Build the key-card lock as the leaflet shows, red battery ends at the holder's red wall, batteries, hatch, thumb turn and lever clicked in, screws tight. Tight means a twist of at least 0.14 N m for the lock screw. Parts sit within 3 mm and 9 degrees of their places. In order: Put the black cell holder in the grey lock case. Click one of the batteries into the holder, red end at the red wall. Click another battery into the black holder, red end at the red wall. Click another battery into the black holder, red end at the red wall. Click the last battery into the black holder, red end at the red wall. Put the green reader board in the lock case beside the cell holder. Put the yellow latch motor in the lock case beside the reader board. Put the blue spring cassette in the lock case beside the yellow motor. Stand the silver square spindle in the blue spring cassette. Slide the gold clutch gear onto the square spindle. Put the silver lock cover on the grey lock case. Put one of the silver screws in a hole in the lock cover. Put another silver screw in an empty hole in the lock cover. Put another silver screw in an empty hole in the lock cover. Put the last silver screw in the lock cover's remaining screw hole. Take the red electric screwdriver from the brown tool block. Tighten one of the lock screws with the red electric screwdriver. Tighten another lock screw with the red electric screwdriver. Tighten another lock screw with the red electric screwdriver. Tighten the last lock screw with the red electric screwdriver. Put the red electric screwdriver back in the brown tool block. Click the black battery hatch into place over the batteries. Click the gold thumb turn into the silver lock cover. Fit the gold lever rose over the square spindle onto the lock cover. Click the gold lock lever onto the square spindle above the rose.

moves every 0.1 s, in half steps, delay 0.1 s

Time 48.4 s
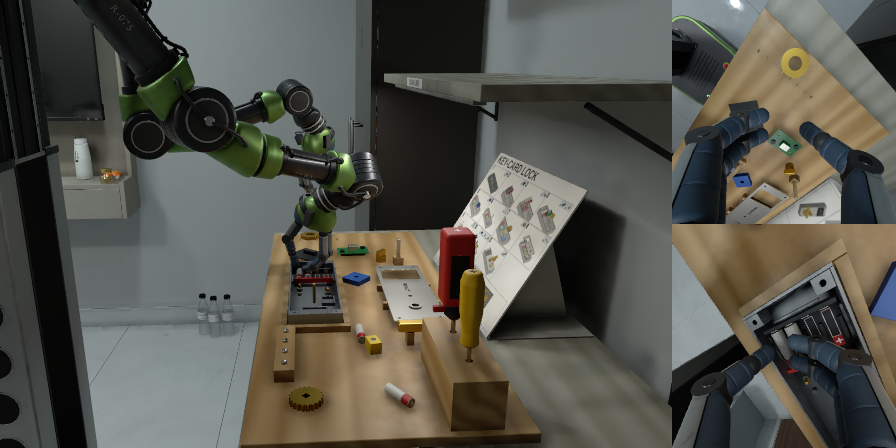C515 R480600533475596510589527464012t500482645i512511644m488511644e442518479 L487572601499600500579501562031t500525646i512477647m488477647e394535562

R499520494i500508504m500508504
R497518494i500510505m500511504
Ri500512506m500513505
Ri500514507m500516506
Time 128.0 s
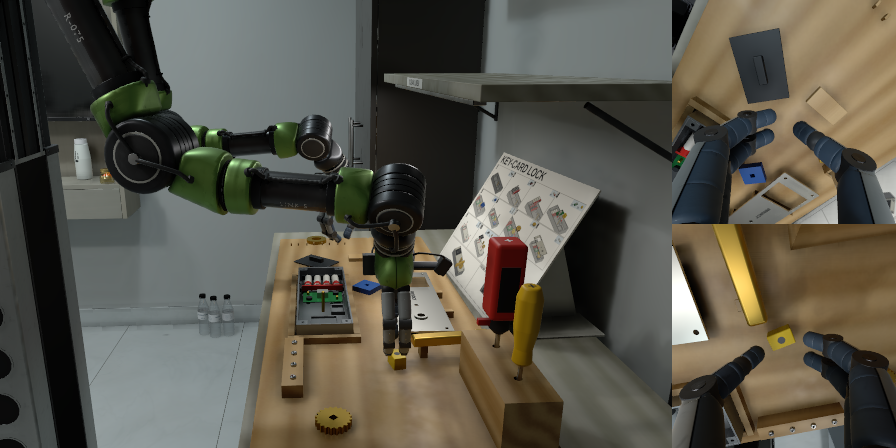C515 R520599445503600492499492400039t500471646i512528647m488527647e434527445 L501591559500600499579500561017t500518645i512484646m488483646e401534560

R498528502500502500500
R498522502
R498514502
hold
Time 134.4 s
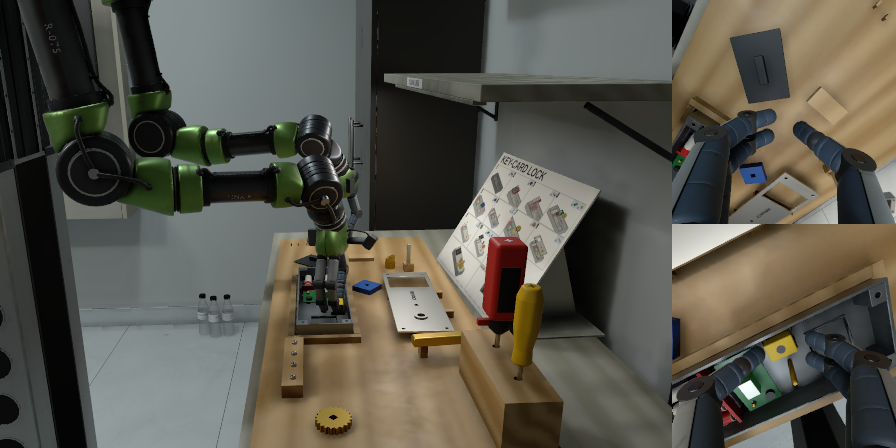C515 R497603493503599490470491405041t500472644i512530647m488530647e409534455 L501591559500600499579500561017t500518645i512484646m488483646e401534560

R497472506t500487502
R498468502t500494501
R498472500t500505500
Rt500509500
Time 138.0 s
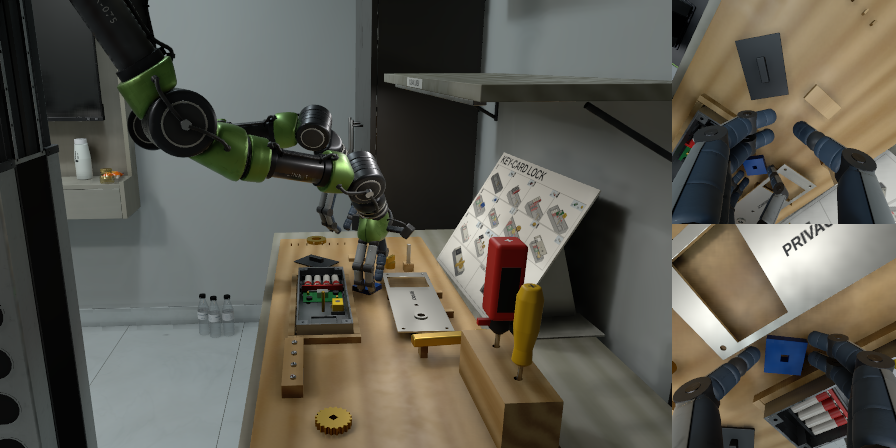C515 R516605521498600498458498409049t500467645i512532647m488532647e436519470 L501586559500600499579500561017t500518645i512484646m488483646e401529560

R498504500
hold
hold
hold
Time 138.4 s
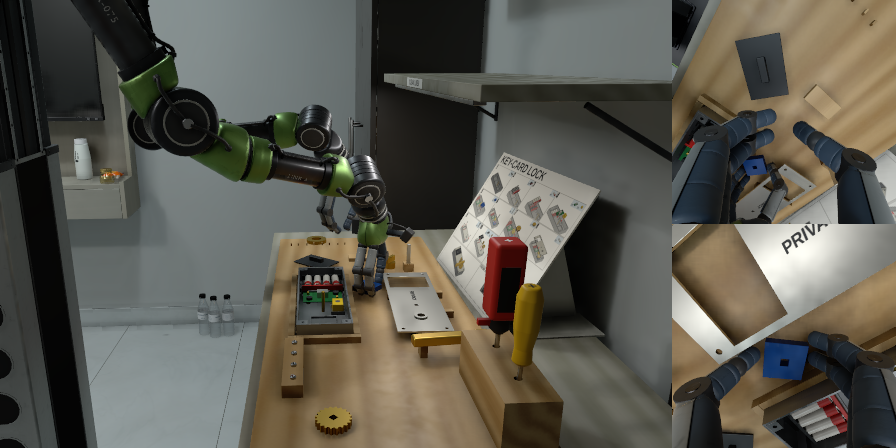C515 R516606521499600498458498409049t500467645i512532647m488532647e437518470 L501586559500600499579500561017t500518645i512484646m488483646e401529560

Rt500506500m500489500
hold
hold
Rt500506500m500490499
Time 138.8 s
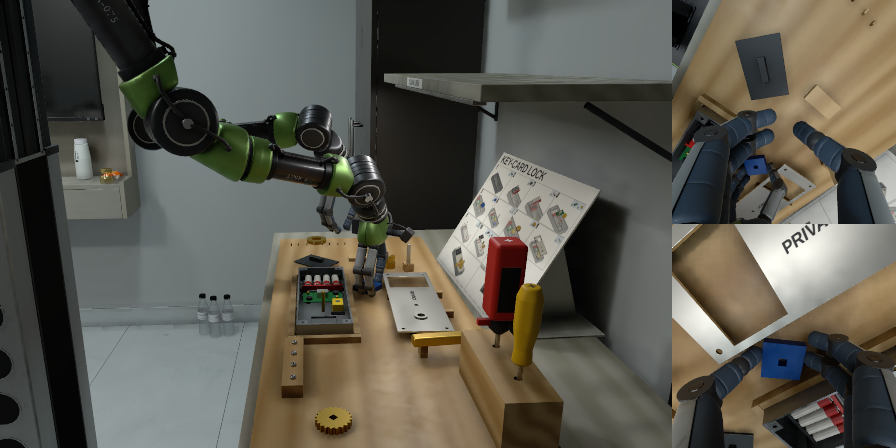C515 R516606521499600499458498409043t500470646i512532647m488526648e437518470 L501586559500600499579500561017t500518645i512484646m488483646e401529560

Rt500509500m500486498
Rt500511499m500482496
Rt500513498m500480494
Rt500515496m500479493
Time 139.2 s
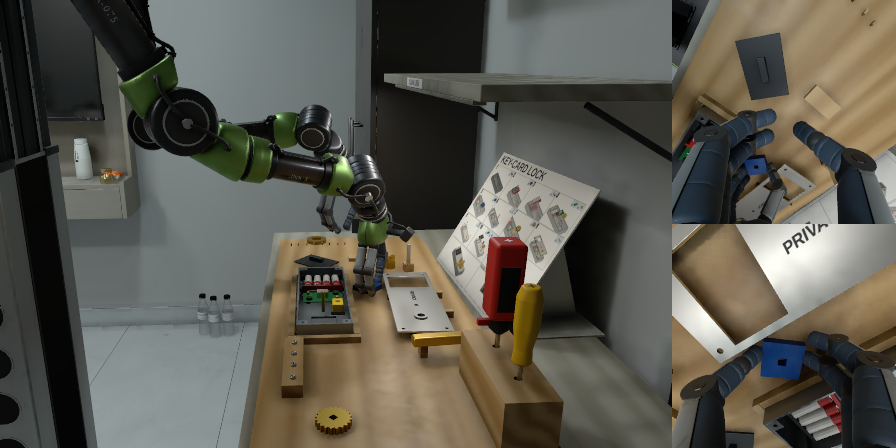C515 R516606521499600499458498409041t500470647i512532647m488525648e437518470 L501586559500600499579500561017t500518645i512484646m488483646e401529560

Rt500517495
hold
hold
R496460498500486500500
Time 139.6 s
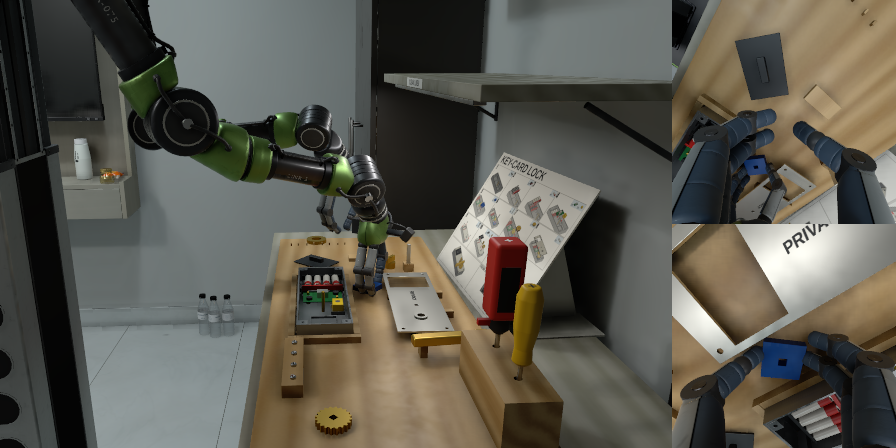C515 R516606521499600499458498409041t500471646i512532647m488525648e437518470 L501586559500600499579500561017t500518645i512484646m488483646e401529560

R495420493500468500500
R490392483502436500500
R479394471502410500500
R474412463502390496500
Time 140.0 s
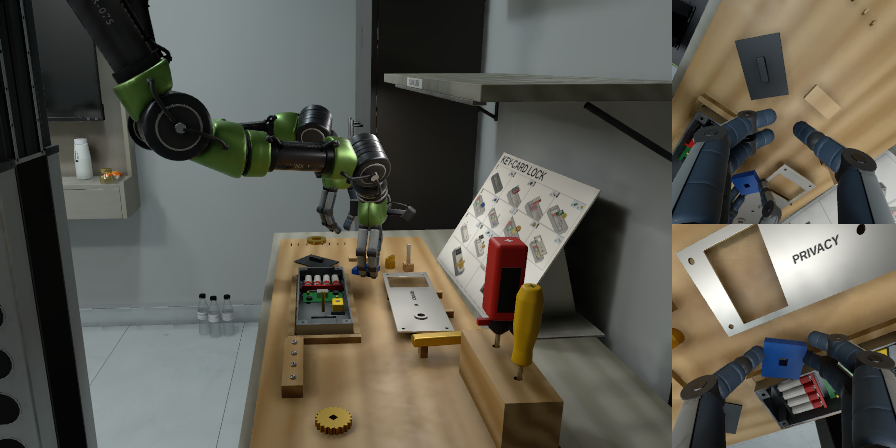C515 R515594519499600498480498402040t500472646i512532647m488526648e435520468 L501586559500600499579500561017t500518645i512484646m488483646e401529560

R471434458505382491500
R467456456504382482500
R465470453505384472500
R463478455503388460500
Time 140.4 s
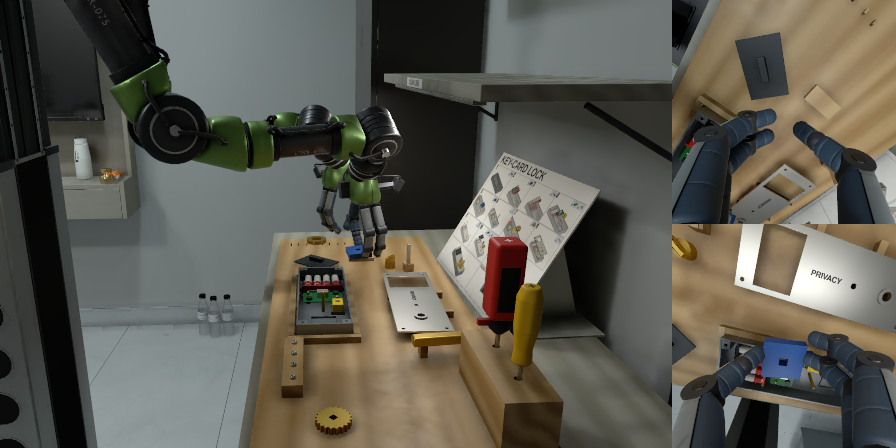C515 R511583512507600502546499411040t500472646i512532647m488526648e435520465 L501586559500600499579500561017t500518645i512484646m488483646e401529560

R463484455502392452500
R463490455494394447500
R463494455486396448500
R465498455474396450500
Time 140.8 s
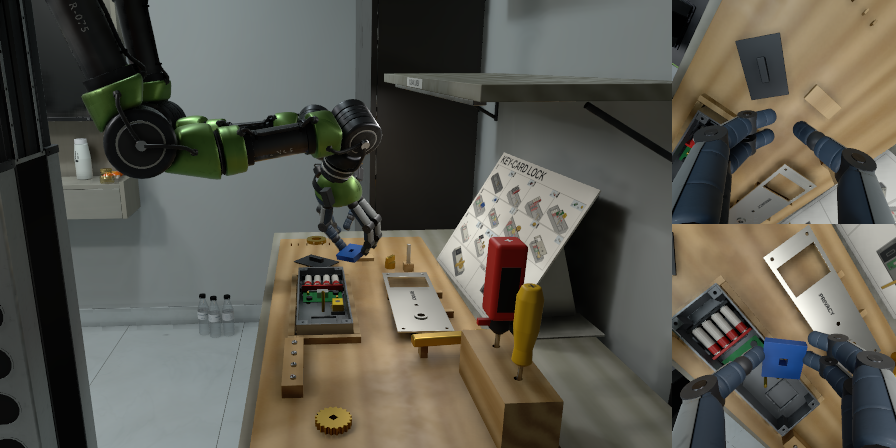C515 R506580504530594514587478457040t500472646i512532647m488526648e424525461 L500586559500600499579500561017t500518645i512484646m488483646e401529560

R465500453465396453500
R465502453456396460500
R465502453452396468500
R465504455446398477500
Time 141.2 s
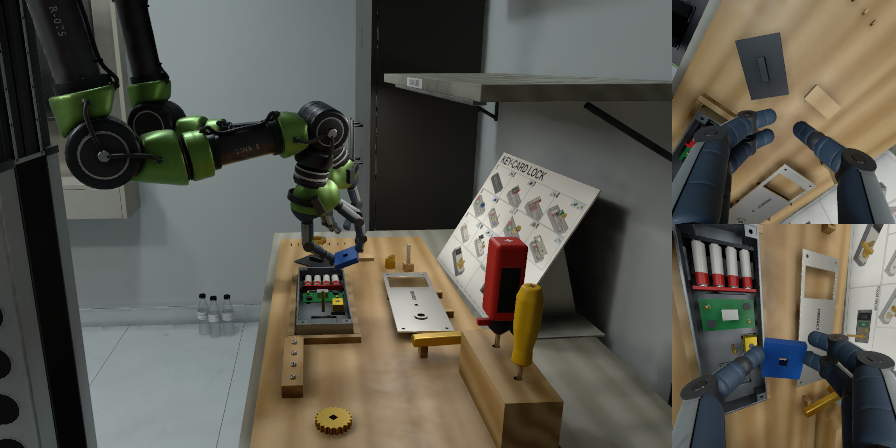C515 R500580496545587520585452520040t500472646i512532647m488526648e412528457 L501586559500600499579500561017t500518645i512484646m488483646e401529560

R467506456443398487500
R469512456442398499500
R471516456442396511500
R473522458445396520500
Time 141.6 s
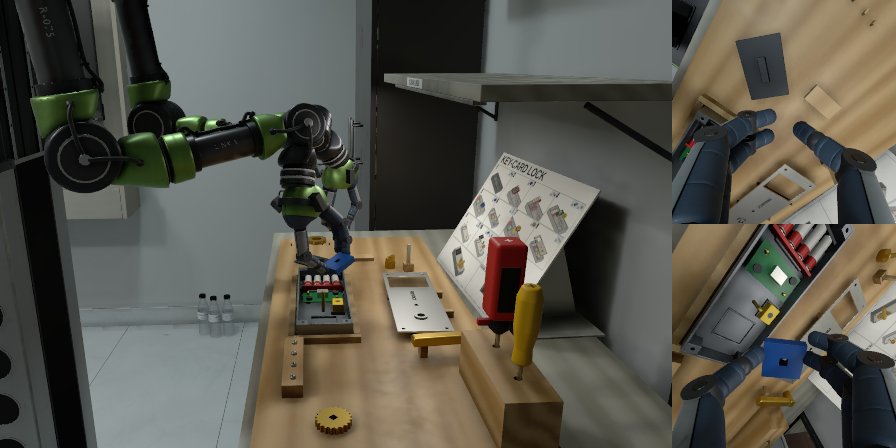C515 R494582488537592516544467584040t500472646i512532647m488526648e404529455 L501586559500600499579500561017t500518645i512484646m488483646e401529560

R475532461450396526500
R478554465460398531500
R480576469468406534500
R486588480478432532500
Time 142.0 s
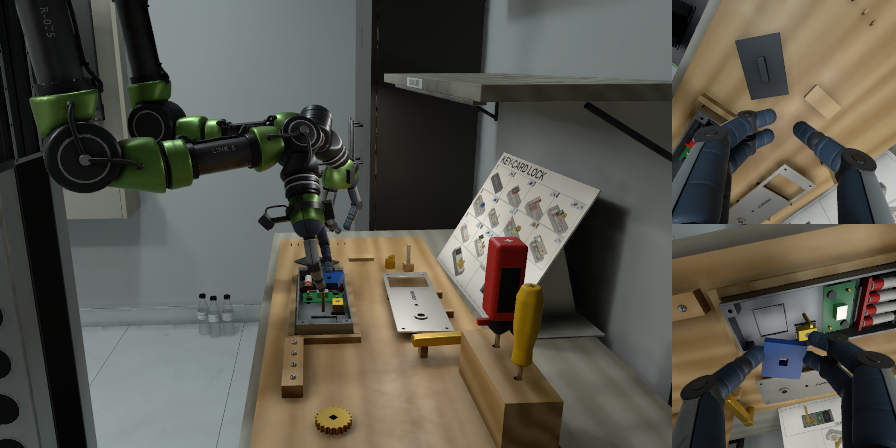C515 R491589482516598508496493600040t500472646i512532647m488526648e404529455 L501586559500600499579500561017t500518645i512484646m488483646e401529560

R493584489487460527500
R496558498
R498526500497496508500
hold
